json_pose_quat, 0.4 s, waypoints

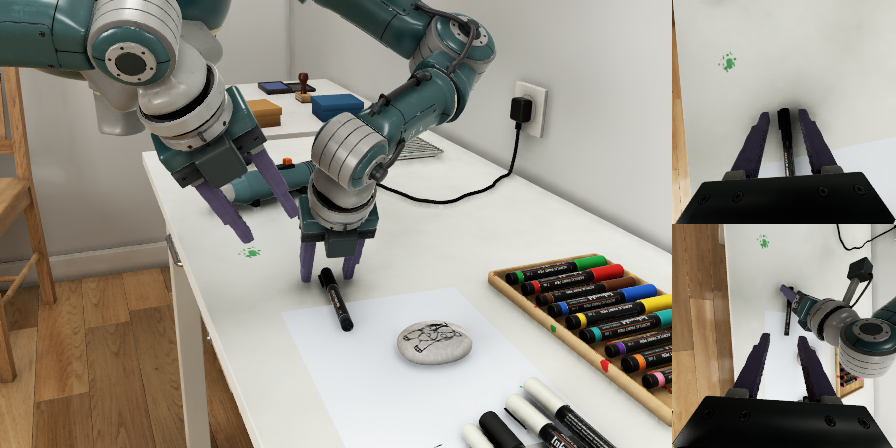R 256 112 146, -36 48 -80, 14 88 46, 38. L 137 217 18, -56 10 -82, 18 98 0, 40. Camera 856 -41 390, -87 33 -38, 35 94 0
{"right": {"position": [0.256, 0.112, 0.146], "rotation": [0.195, -0.021, -0.949, -0.247], "gripper": 0.038}, "left": {"position": [0.137, 0.217, 0.018], "rotation": [0.298, -0.088, -0.950, -0.027], "gripper": 0.040}}

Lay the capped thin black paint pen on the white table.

{"left": {"position": [0.146, 0.215, 0.063], "rotation": [0.297, -0.088, -0.951, -0.027]}}
